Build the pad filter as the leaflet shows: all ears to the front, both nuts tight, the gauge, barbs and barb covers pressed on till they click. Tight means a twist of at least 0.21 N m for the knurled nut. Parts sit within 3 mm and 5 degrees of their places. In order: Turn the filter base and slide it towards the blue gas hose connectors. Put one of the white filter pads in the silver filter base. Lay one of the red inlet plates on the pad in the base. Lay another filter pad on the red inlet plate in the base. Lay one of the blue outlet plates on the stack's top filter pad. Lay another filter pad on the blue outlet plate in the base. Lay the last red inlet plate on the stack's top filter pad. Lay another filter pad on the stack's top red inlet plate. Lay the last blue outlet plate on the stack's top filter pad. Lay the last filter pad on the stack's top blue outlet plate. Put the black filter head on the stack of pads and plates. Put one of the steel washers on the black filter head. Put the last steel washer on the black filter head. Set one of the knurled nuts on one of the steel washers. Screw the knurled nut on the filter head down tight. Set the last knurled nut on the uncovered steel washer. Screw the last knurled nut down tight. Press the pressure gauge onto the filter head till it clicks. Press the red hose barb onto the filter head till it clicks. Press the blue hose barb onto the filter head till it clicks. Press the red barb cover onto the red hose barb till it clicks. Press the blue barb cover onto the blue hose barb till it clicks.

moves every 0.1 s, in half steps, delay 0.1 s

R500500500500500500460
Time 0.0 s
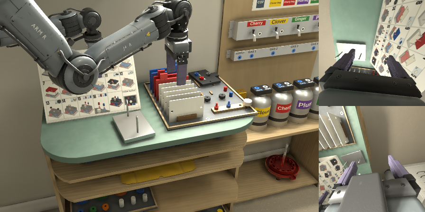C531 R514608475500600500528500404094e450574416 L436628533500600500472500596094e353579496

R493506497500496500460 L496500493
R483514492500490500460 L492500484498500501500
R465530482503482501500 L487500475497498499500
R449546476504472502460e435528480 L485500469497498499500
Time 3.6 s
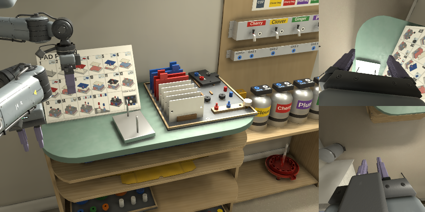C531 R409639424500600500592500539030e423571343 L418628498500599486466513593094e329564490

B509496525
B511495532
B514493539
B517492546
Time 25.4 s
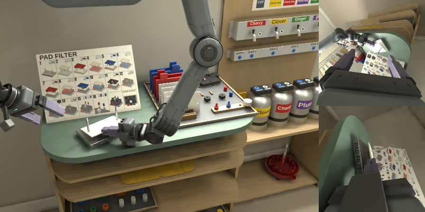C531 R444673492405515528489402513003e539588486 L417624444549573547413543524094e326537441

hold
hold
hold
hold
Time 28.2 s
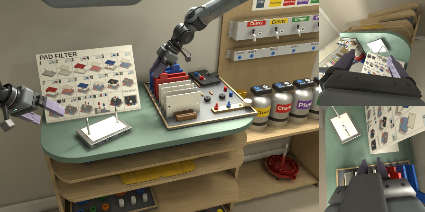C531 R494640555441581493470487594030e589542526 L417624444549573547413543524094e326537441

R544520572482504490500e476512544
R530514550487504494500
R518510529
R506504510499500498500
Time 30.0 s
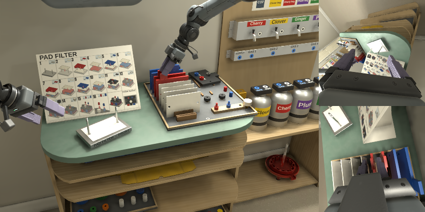C531 R503647569446583485472500596030e582546535 L417624444549573547413543524094e326537441

R502520499
hold
R500500500
R500500500500500500470
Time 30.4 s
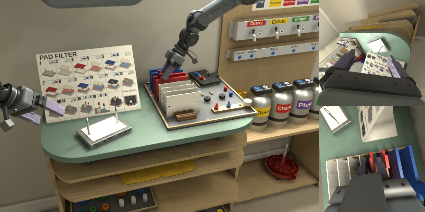C531 R503651569446583485472500596030e581548536 L417624444549573547413543524094e326537441

hold
hold
hold
hold
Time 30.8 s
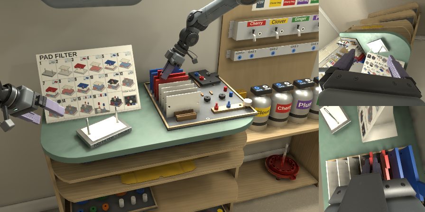C531 R503651569446583485472500596009e581548536 L417624444549573547413543524094e326537441

hold
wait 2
R500482500
R499460498503500501500
R504434491511500502500
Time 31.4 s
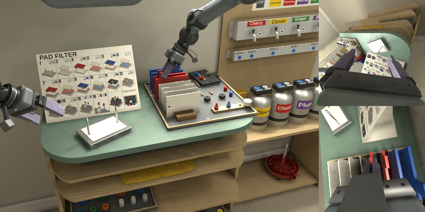C531 R503649569446583485472499596009e581548535 L417624444549573547413543524094e326537441

R507414481519500504500
R511414472527500509500
R512426466534500512500
R510444463536500512500
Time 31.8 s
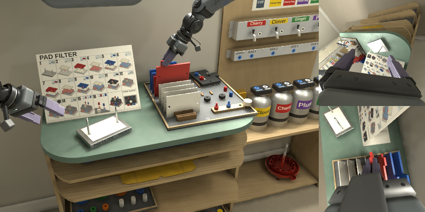C531 R505631564442582499473482594009e591534527 L417624444549573547413543524094e326537441

R507458462536500512500
R500470460535498513500
R491484453535496513500
R471500443535496513500
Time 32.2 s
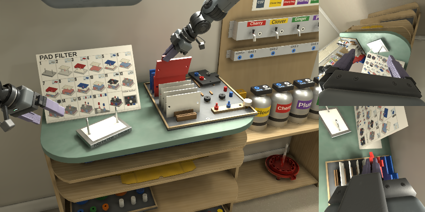C531 R505623555435574519474455585009e597519516 L417624444549573547413543524094e326537441

R450514432533494515500
R434526426531490516500
R430530424530488517500
R429530422530488517500
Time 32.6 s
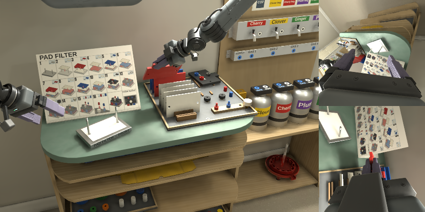C531 R496626543427561531476435572009e597527513 L417624444549573547413543524094e326537441

R429530422529490515500
R429530422529490515500e459594474
R431530421529488515500
R431530421529488515500
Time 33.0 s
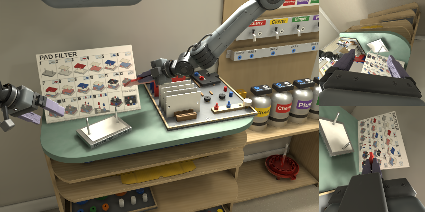C531 R478633523417542536480416551009e590547508 L417624444549573547413543524094e326537441

R429530419529488515500
R429528419529488515500
R431530421529488515500
R433534422529490515500
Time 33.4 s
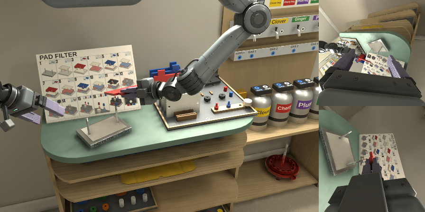C531 R462640506410524536487405529009e577566499 L417624444549573547413543524094e326537441

R434538423529490515500
R437546427527488513500
R444550434524490511500
R460542452517494508500
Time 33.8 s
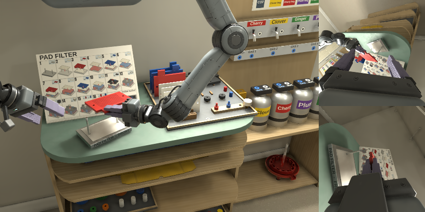C531 R448649489405506531496400507009e559580490 L417624444549573547413543524094e326537441

R476528470510496505500
R490514488
R498504497503498501500
hold
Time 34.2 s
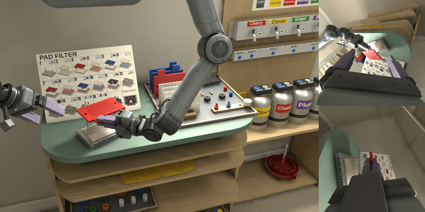C531 R443654484404500529500400501009e546585484 L417624444549573547413543524094e326537441

hold
hold
hold
R500500500
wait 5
R500504500
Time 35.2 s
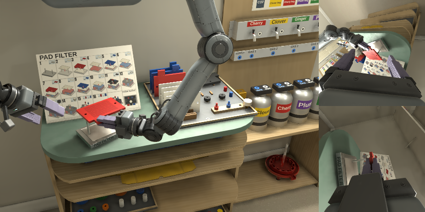C531 R443654484404500529500400500009e546585484 L417624444549573547413543524094e326537441

R501508502503500501500
R501512502
R501516502
R500520500
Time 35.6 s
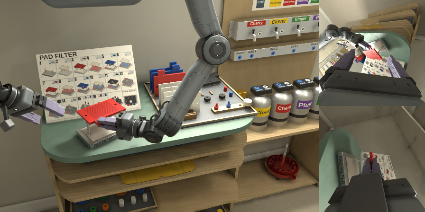C531 R443656484404500529500400499009e544586483 L417624444549573547413543524094e326537441

R500520500
R500518500
R500512500
R500506500
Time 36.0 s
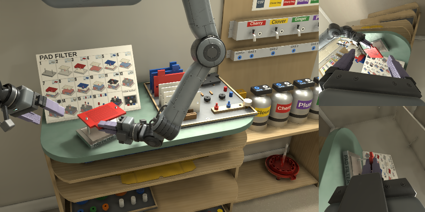C531 R443661484404500529500400499009e540587481 L417624444549573547413543524094e326537441

hold
hold
hold
R500510500498500497500
R500522500495500496500
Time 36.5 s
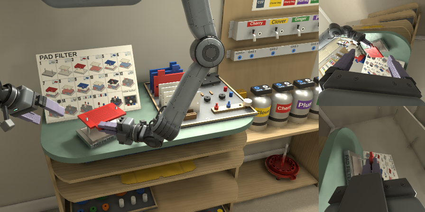C531 R444661484404500529500400499009e539587481 L417624444549573547413543524094e326537441

R498534501491500494500
R498540501489500490500
R500536500492500491500
R500526500494500494500
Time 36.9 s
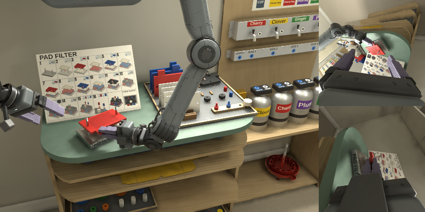C531 R443668484404507529495400506009e536588480 L417624444549573547413543524094e326537441

R500514500
hold
R500500500
hold
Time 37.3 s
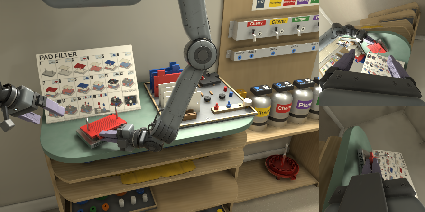C531 R444672484405510528492401509009e534588480 L417624444549573547413543524094e326537441

R500500500500500500510
R500500500500500500507
hold
hold
hold
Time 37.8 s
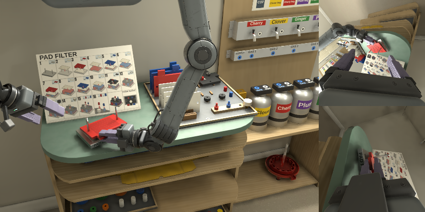C531 R443672484405510528492401509018e534588480 L417624444549573547413543524094e326537441

hold
R502498499
R514498496
R528496492
R537484488496502498500
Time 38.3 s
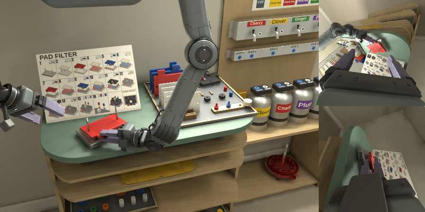C531 R445672483405510528492401509016e535588480 L417624444549573547413543524094e326537441

R539470487490502495500
R535452492481504489500
R534434497473508487510
R540444515469508484500
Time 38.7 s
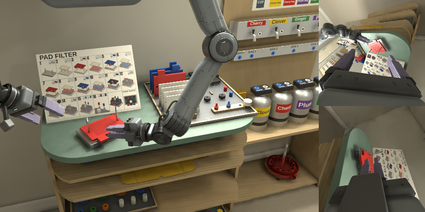C531 R453663481406519529486403520016e549583482 L417624444549573547413543524094e326537441

R545460530469508484500e584454542
R552470545469508484500
R555478548469508484500
R557482552469508484500
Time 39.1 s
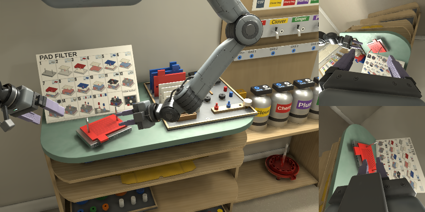C531 R464655488412538528477413544026e569573490 L417624444549573547413543524094e326537441

R558482551469508484500
R558480551469508484500
R557480549469508484500
R557480549468508483500
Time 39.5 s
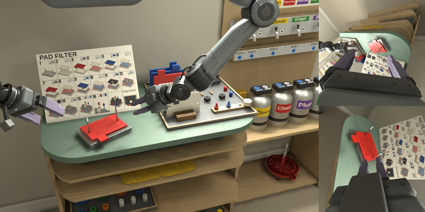C531 R477651499419555522470430565026e582560498 L417624444549573547413543524094e326537441

R559482548468508483500
R560482549469508484500
R560484549469508484500
R563488550468508483500
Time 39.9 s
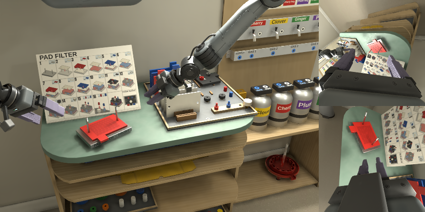C531 R490647510428569512468452582026e591545507 L417624444549573547413543524094e326537441

R566492551468508483500
R571500555469508484500
R574510557469506484500
R577520558470506483500
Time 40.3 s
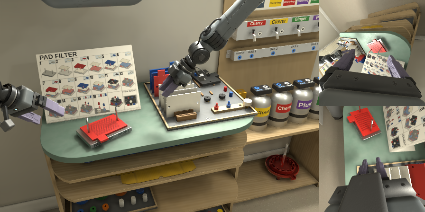C531 R505646521438578498469478592026e595533513 L417624444549573547413543524094e326537441

R574526557471506485500
R556522543478506488500
R533514526486504493500
R516508511
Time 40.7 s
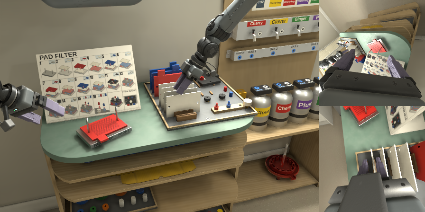C531 R519650532446583486472498596026e595531517 L417624444549573547413543524094e326537441

hold
hold
hold
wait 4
R500516500
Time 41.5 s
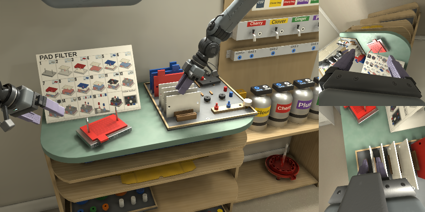C531 R521651533446583484472500596026e594532518 L417624444549573547413543524094e326537441

R500530500
R499534498
R501532497
R502520499
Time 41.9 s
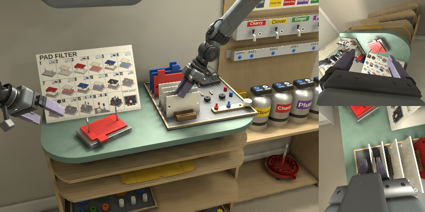C531 R521656533446583484472500596026e593536518 L417624444549573547413543524094e326537441

R500506500
hold
R498498501500500500474
hold
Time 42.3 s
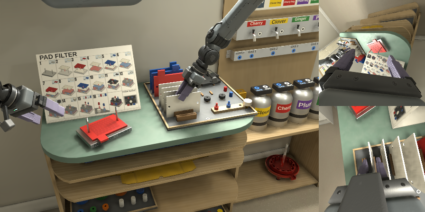C531 R521659532446583484472500596026e592538518 L417624444549573547413543524094e326537441

hold
hold
hold
hold
